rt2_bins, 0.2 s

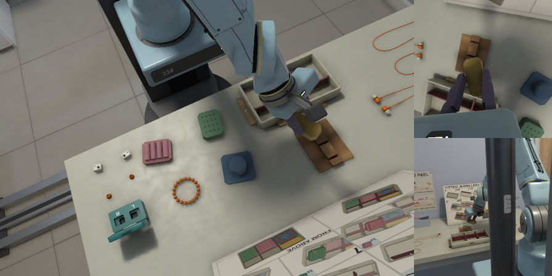R 527 130 860, 48 27 -84, 43 -90 -4, 31. Base. Camera 749 -83 1419, -45 7 -89, 40 91 -13

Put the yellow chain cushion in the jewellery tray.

0 117 147 128 129 130 180 166 128 128 128
